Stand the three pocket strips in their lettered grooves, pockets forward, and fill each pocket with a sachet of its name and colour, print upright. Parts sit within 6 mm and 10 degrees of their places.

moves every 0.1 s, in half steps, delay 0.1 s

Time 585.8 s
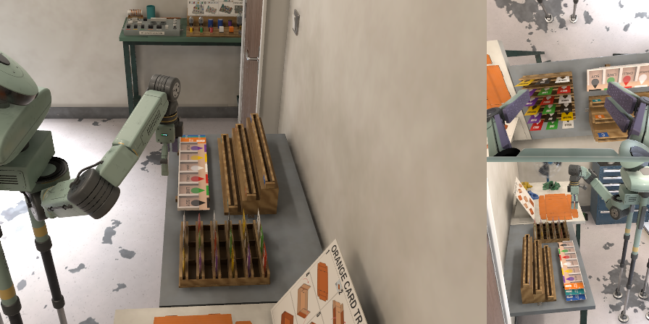C532 R452704570500600500500500600120e419679493

hold
R500494500
R500482500e500482500
R500470500e500468498
R500466500e500464498
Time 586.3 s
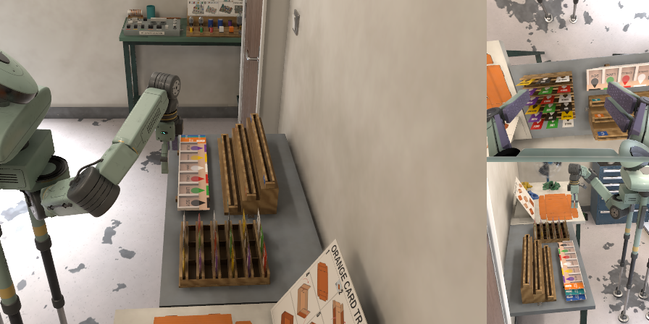C532 R452700570500600500500500600120e419675493

R500476500e500476500
hold
hold
hold
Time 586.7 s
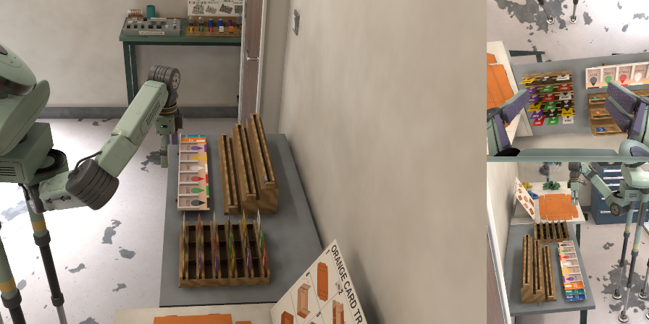C532 R452697570500600500500500600120e419672493

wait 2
B502502501
B505507505
B509514509
B514520513
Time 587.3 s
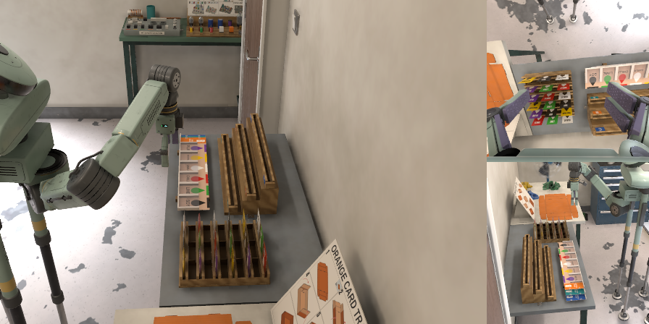C532 R453697572500600500499500600120e422672498

B518525516
B521530519
B523535521
B526539524
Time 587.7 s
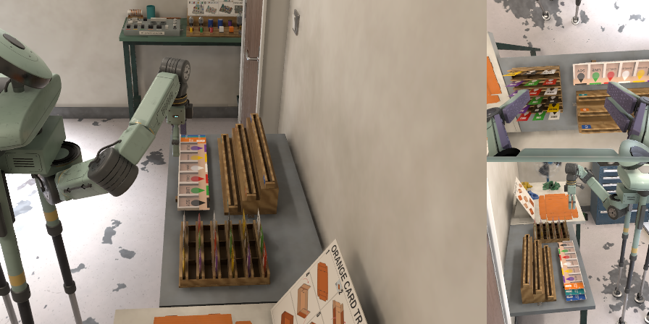C532 R460697591500600500495500600120e433672516

B527541526
B528541526
B529543527
B529542527
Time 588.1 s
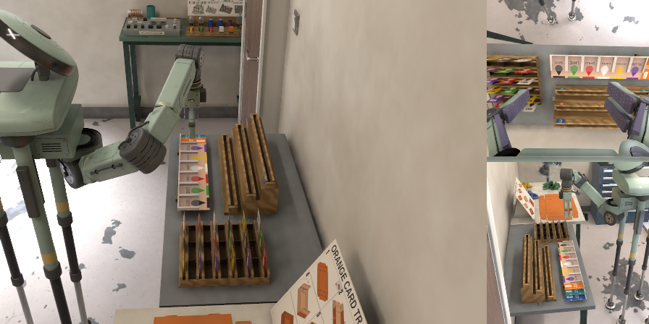C532 R468697620500600500487500599120e447672544

B528542527
B526539525
B524536522
B523533521
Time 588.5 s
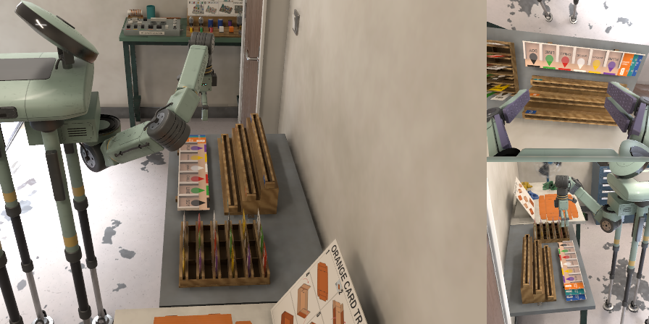C532 R473697650500600500479500598120e458672571

B520528518
B516523515
B512517511
B508511507
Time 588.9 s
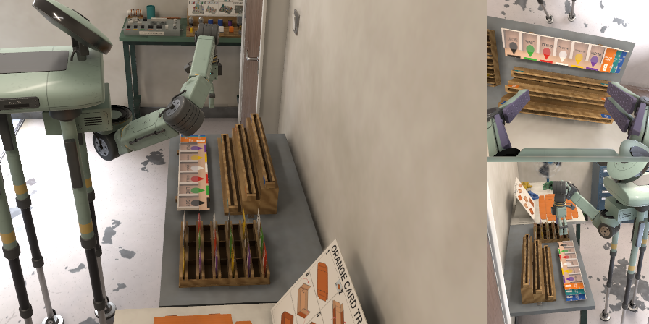C532 R476697670500600500474500597120e464672589

B504505503
hold
hold
hold
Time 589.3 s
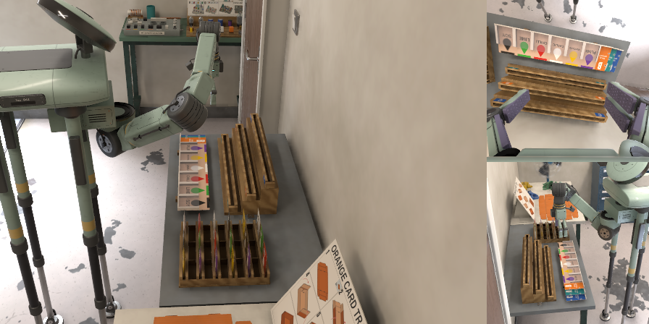C532 R476697673500600500474500596120e465672591

R498502502
R494504502498502504500
R490508500498504506500
R486510500498506508500
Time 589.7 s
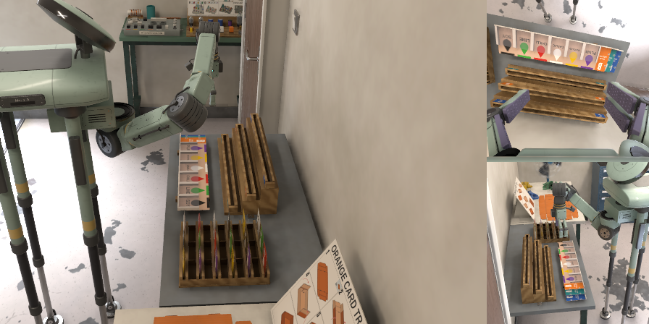C532 R476698673498600499475500597120e465672591

R480514502498508512500e510512504
R474516503496508514500e514516506
R470520503494510516500e514514506
R464520503494512518500e514514508
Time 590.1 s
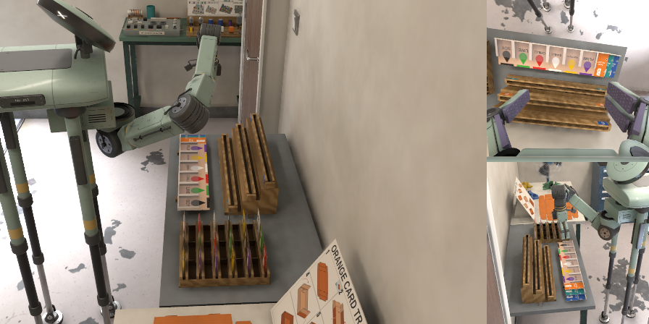C532 R471701673490599498480500598120e467674592

R458520501493514522500e514516508
R454522499489514524500e516518510
R450520499487516526500e518520512
R446518497483516528500e520524514
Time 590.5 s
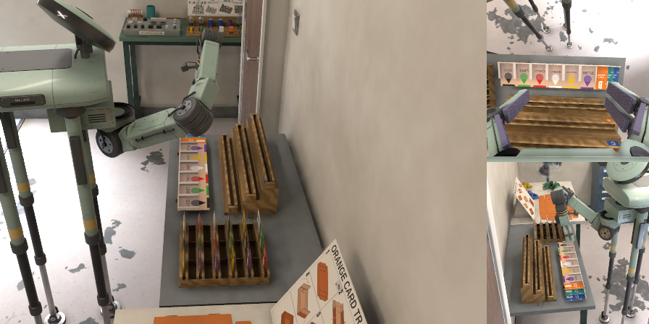C532 R462706674473596493490505599120e471678594

R444518495479518529500e520526514
R440514493475518531500e522528515
R438510489473518531500e522530515
R434506486467516531500e524532517
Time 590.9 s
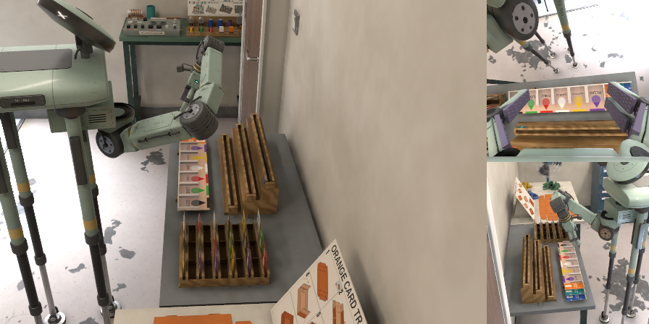C532 R449709672452586483501520598120e475684597

R436500484461516531500e525534521
R435494480457514531500e525538523
R439488477453512531500e523538523
R441480475447508529500e525542527
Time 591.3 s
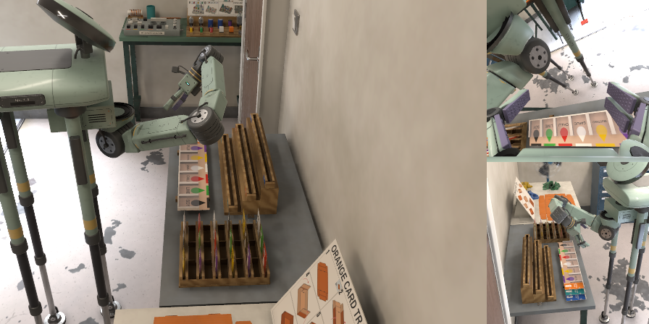C532 R435709668433566466504548587120e480691602

R447474473441504527500e523540529
R453468471435500526500e521540532
R461462473432494522500e521544536
R471456475430488520500e521550538
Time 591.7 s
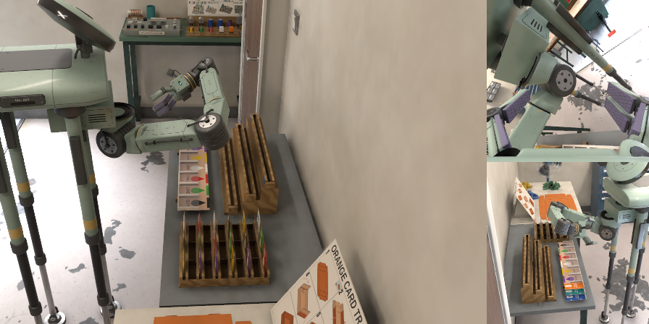C532 R424702662422531445493582557120e485700609

R483452476428482516500e517548538
R494448480424474512500e515548540
R504446486424464510500e515554544
R516446496426456508500e513554546
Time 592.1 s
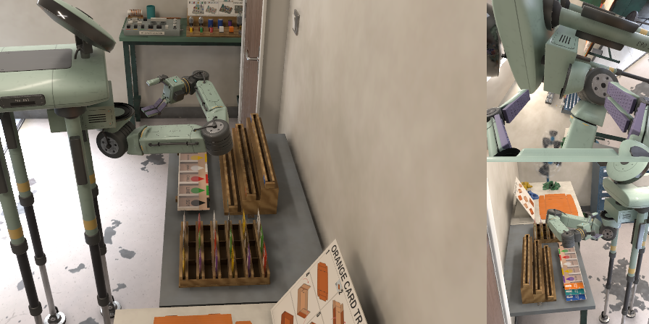C532 R421692658432489428479598505120e488710617

R530442507430448508500e511554548
R547424523440442515500e510554566
R561406537465444525500
R577396544481448532500e498540594
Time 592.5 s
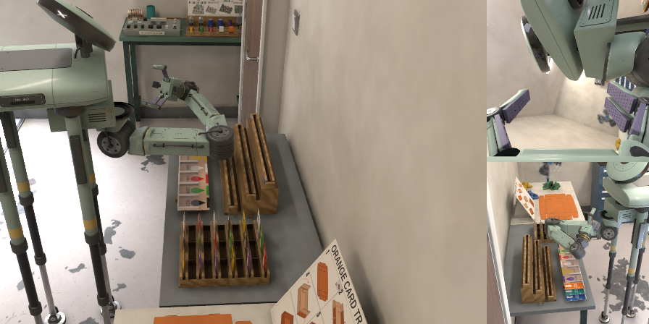C532 R429677661465449421481586453120e490719631

R583398538489442530500e490546602
R576416514502430510500e484542600
R554438483522426483500e480536592
R541460463533430471500e476532583
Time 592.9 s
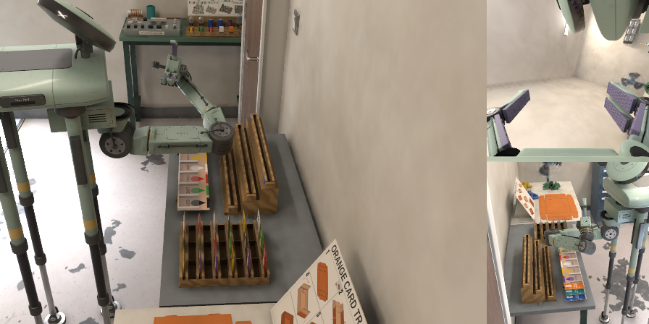C532 R445657666509445417496583445120e487727651

R543472461539430473500e470532587
R536482481534438493500e460526599
R520490504520446516500e447520613
R508496520507452528500e439512611
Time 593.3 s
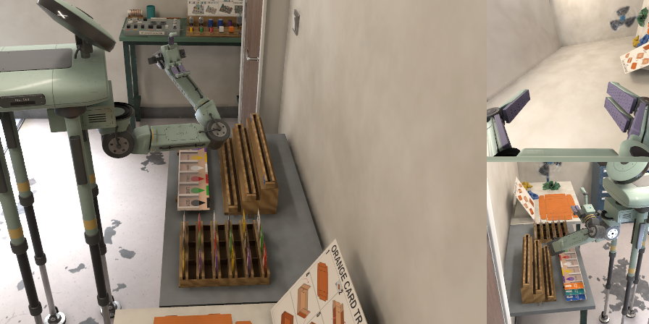C532 R453652660544465417526593475120e479732672

R509498528499454532500e430508606
R509502532497454528500e428510594
R507508538495452528500e418512592
R507510538493454526500e414508582
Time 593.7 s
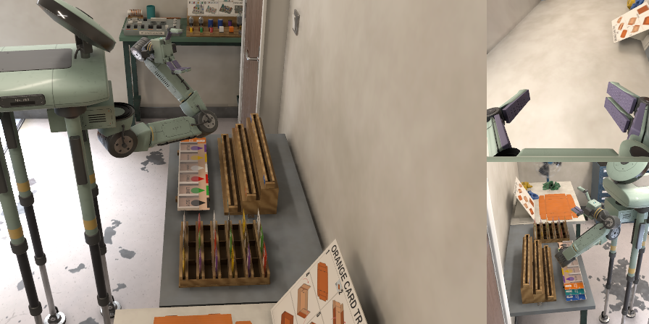C532 R455652667576478439513597482120e463734693

R510510512503462526500e416496574
R521512459521480530500e429472560
R530520419531496533500e449456543
R534534409535502537500e455448535
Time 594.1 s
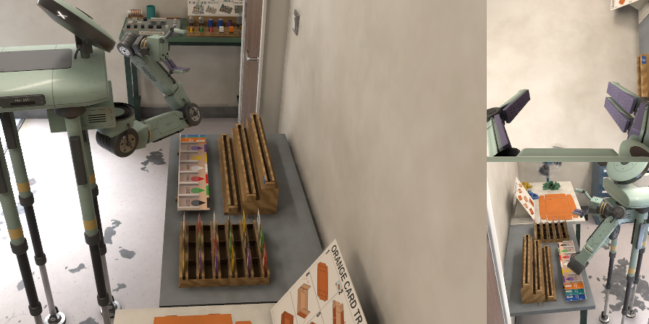C532 R458654664590500457495599491120e448729706

R534548419533502539500e457448529
R532558431529500541500e459450525
R531568443527500543500e458454521
R529574455525498543500e456460521
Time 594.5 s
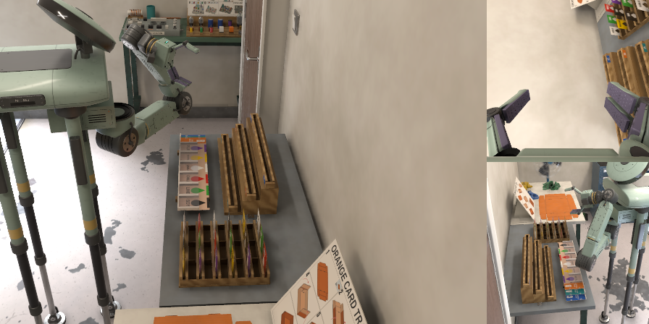C532 R466665648585536462466593513120e439719712

R525580467523494545500e454458519
R519582478519492546500e460462515
R514584486515490546500e460462511
R508582496513488544500e458466511
